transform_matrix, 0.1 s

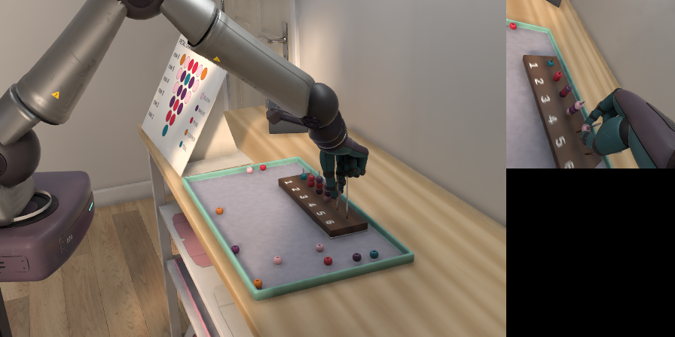R 613 209 71, 0 0 -100, 51 86 0, 3, tips 15 34 124, 16 60 126, 7 45 62, -10 43 56, -22 42 51. Camera 521 -921 598, -6 92 -39, 100 4 -5
matrix: -0.861 0.509 -0.003 0.613 0.509 0.861 -0.002 0.209 0.001 -0.003 -1.000 0.071; gripper: 0.003; thumb: 0.015 0.034 0.124; index: 0.016 0.060 0.126; middle: 0.007 0.045 0.062; ring: -0.010 0.043 0.056; little: -0.022 0.042 0.051

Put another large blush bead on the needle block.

matrix: -0.860 0.509 0.000 0.612 0.509 0.860 -0.002 0.209 -0.001 -0.002 -1.000 0.046; gripper: 0.000; thumb: 0.016 0.039 0.123; index: 0.016 0.055 0.124; ring: -0.011 0.042 0.056; little: -0.021 0.042 0.051
